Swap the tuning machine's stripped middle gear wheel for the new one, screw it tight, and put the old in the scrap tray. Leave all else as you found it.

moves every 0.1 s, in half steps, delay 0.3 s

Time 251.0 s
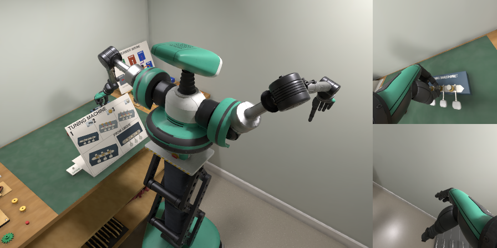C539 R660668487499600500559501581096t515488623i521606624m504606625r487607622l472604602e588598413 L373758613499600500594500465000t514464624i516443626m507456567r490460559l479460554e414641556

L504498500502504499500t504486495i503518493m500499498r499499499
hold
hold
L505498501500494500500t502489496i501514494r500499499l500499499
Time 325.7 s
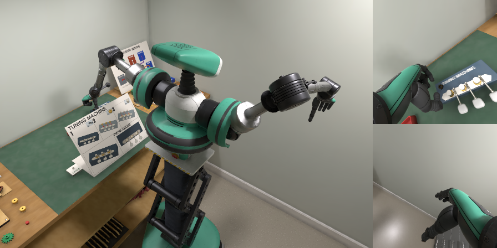C539 R660668487499600500559501581096t515488623i521606624m504606625r487607622l472604602e588598413 L358758605501600500584499446019t517477606i517430608m506456574r490460565l479461559e414642557

Lt500498500i500502500
Lt501499500i500499500
Li500499500
Lt500499500i500501500
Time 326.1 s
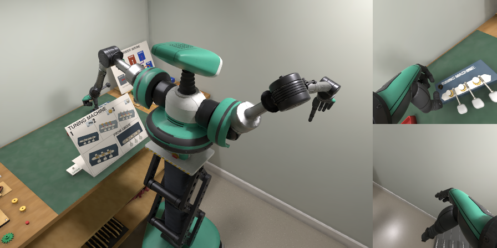C539 R660668487499600500559501581096t515488623i521606624m504606625r487607622l472604602e588598413 L358758605500600500584500446014t517474606i517433608m506456574r490460565l479461559e414642557

L498508504t500499500
L495518507
L496522505
L498518504
L499514503
L498514501
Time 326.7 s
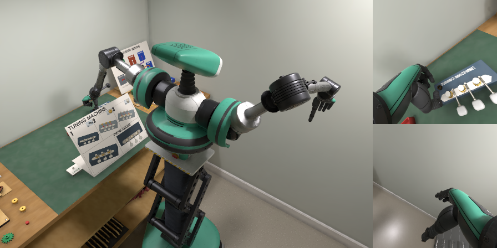C539 R660668487499600500559501581096t515488623i521606624m504606625r487607622l472604602e588598413 L358760606500600500584500446012t517473606i517434607m506456574r490460565l479461559e414646557

L500512500
L500512500
L500508500
hold
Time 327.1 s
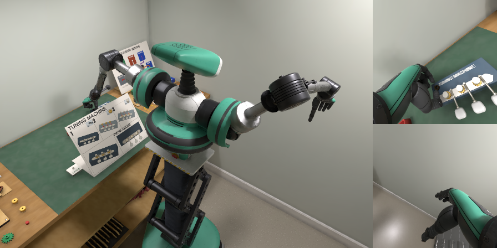C539 R660668487499600500559501581096t515488623i521606624m504606625r487607622l472604602e588598413 L357764606500600500584500446012t517473606i517434607m506456574r490460565l479461559e414649557

hold
Lt500499500i500502500
Lt500496500i500504500
Li500505500
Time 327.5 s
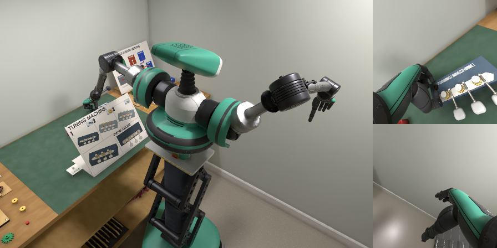C539 R660668487499600500559501581096t515488623i521606624m504606625r487607622l472604602e588598413 L357765606500600500584500446012t517473606i517434607m506456574r490460565l479461559e413650557

Lt500496500i500505500
Li500505500
Lt500498500i500505500
Lt500502500i500501500
Lt500499499i500502498m500500499l500500499
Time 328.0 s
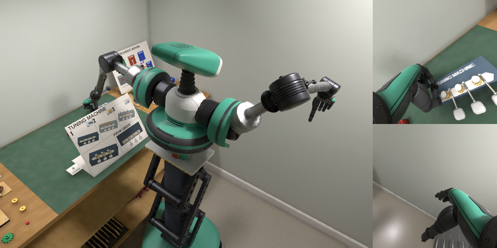C539 R660668487499600500559501581096t515488623i521606624m504606625r487607622l472604602e588598413 L357765606500600500584500446005t517468606i518439608m506456574r490460565l479461559e413650557

Lt501497499i501503498m500500497r500500497l501500497
Lt501497499
Lt501497499i501504499m500500497r500500497l501500497
Lt500497499m500500497r500500497l500500498
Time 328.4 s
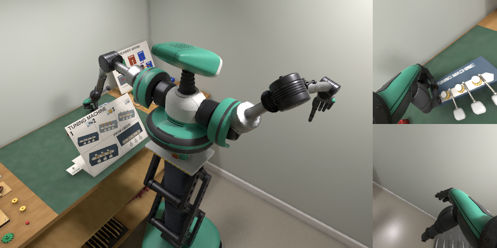C539 R660668487499600500559501581096t515488623i521606624m504606625r487607622l472604602e588598413 L357765606500600500584500446005t517469606i518441608m506456574r490460565l479461559e413650557

Lm500500497l500500498
Lm500500497r500499497l500499498
L500496500
L500490500m500500497l500499498
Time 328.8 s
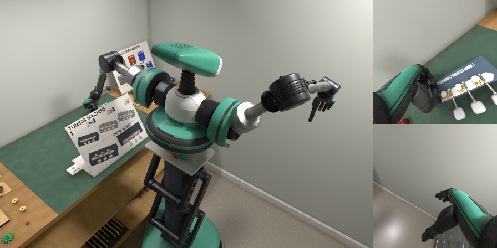C539 R660668487499600500559501581096t515488623i521606624m504606625r487607622l472604602e588598413 L357765606500600500584500446003t518467606i519441608m506456569r491460561l479461555e413650557

L500484500r499499499
L500480500
L500476500
L500474500m500499499r500499499l500499500
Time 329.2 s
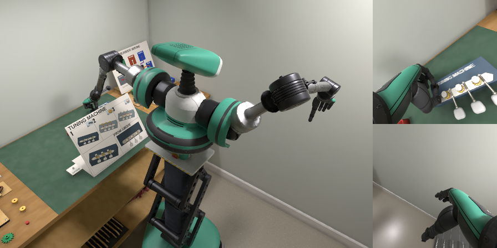C539 R660668487499600500559501581096t515488623i521606624m504606625r487607622l472604602e588598413 L357764606500600500584500446003t518467606i519441608m506456566r491460559l479460553e414649557

L500482500
hold
hold
hold
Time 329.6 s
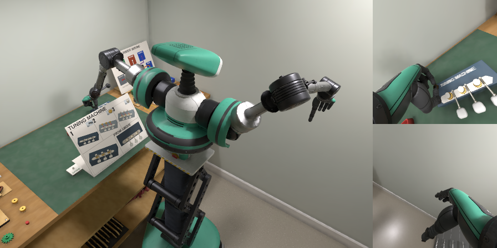C539 R660668487499600500559501581096t515488623i521606624m504606625r487607622l472604602e588598413 L357759606500600500584500446003t518467607i519441608m506456565r490459558l479459552e414645557

L499500491501492502500
L496498481500482504500
L496496472501474506500
L494496466501468506500
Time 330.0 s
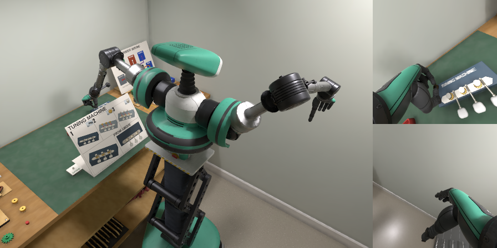C539 R660668487499600500559501581096t515488623i521606624m504606625r487607622l472604602e588598413 L357759606500600500584500446003t518467607i519441608m506455564r490458558l478459552e415644558

L495498464501464506500
L494498462501464506500
L494498462501464506500
L492498463501464506500
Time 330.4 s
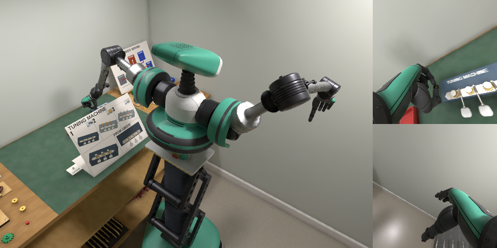C539 R660668487499600500559501581096t515488623i521606624m504606625r487607622l472604602e588598413 L356758600496600501593504465003t518467607i519441608m506455564r490458558l478459552e417642559

L493498460500464507500
L493496460500464507500
L494498462501464506500
L493498460501464506500
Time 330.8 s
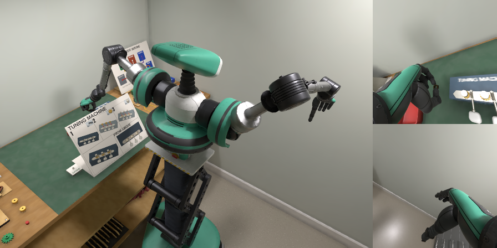C539 R660668487499600500559501581096t515488623i521606624m504606625r487607622l472604602e588598413 L354758591491600500599509494003t518467607i519441608m506455564r490458558l478459552e418641561

L490500448501464502500
L488500435502464496500
L485500423502464492500
L483498415503464489500
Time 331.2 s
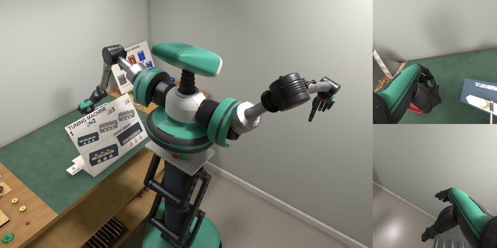C539 R660668487499600500559501581096t515488623i521606624m504606625r487607622l472604602e588598413 L353757584487599499598513517003t518467607i519441608m506455564r490458558l478459552e418641561

L483498415505466488500
L484500421503470489500
L489500437502476492500
L491500457501484495500
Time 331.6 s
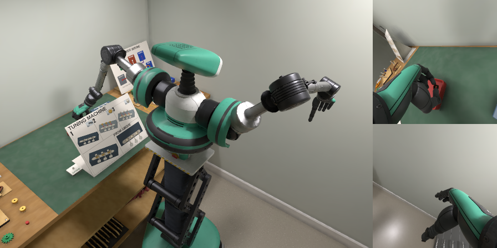C539 R660668487499600500559501581096t515488623i521606624m504606625r487607622l472604602e588598413 L349758565495600499589505545003t518467607i519441608m506455564r490458558l478459552e416640558

L496498477501492497500
hold
hold
L500500500
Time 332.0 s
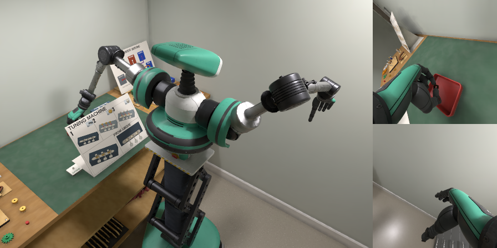C539 R660668487499600500559501581096t515488623i521606624m504606625r487607622l472604602e588598413 L347758556500600500583500555003t518467607i519441608m506455564r490458558l478459552e415640556

hold
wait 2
L504516502
L507532505
L507542505
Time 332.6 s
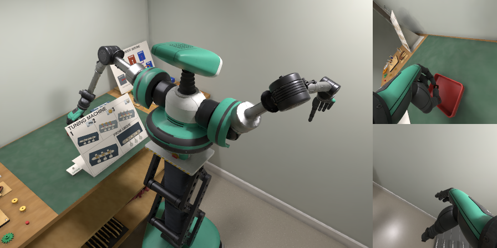C539 R660668487499600500559501581096t515488623i521606624m504606625r487607622l472604602e588598413 L347758555500600500583500556003t518467607i519441608m506455564r490458558l478459552e414640556

L506542503
L503536501
L500526500
L500520500
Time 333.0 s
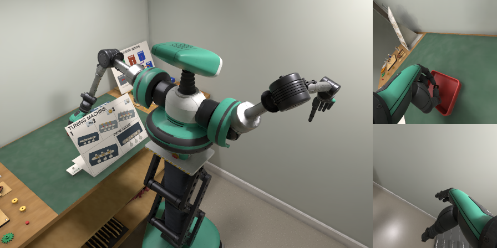C539 R660668487499600500559501581096t515488623i521606624m504606625r487607622l472604602e588598413 L349766556500600500583500556003t518467607i519441608m506455564r490458558l478459552e413646556

L502516499
L500510500
hold
hold
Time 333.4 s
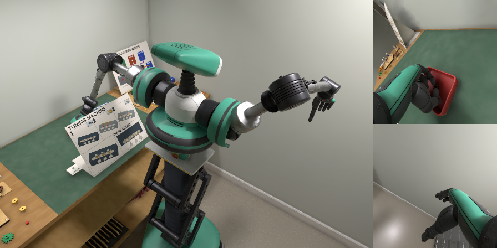C539 R660668487499600500559501581096t515488623i521606624m504606625r487607622l472604602e588598413 L349771556500600500583500556003t518467607i519441608m506455564r490458558l478459552e412651556

hold
Lt500499499i500502499
Lt500501500i500501500
Li500499500
Lt500502500i500498500
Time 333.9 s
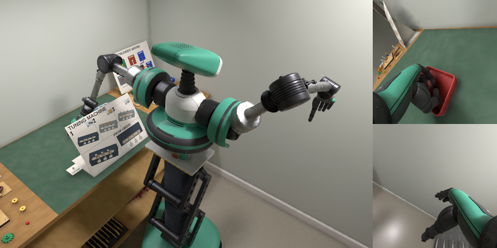C539 R660668487499600500559501581096t515488623i521606624m504606625r487607622l472604602e588598413 L349771556500600500583500556003t518467607i519441608m506455564r490458558l478459552e412651556

Lt500503500i500497500
Lt500502500i500496500m500501503r500500502l500500502
Li499497500m500501506l500502503
Lt500499500m500500506r500503504l500501503
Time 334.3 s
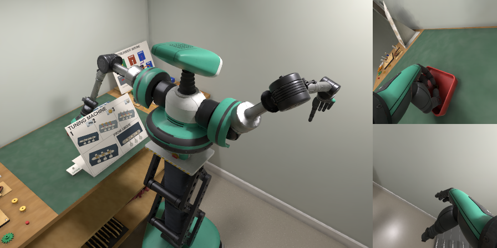C539 R660668487499600500559501581096t515488623i521606624m504606625r487607622l472604602e588598413 L349771556500600500583500556006t518469607i519440608m506455564r490458558l478459552e412651556

Lm500500506r500503504
Ll500500502
Lr500500502
Lm500500501r500500502l500500502
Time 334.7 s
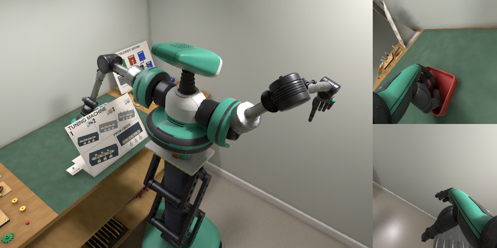C539 R660668487499600500559501581096t515488623i521606624m504606625r487607622l472604602e588598413 L349771556500600500583500556008t518470607i518437608m506456570r490459560l478460555e412651556

Lm500500501
L500488500r500499501
L500472500r500499502l501501502
L501450502
L501430502
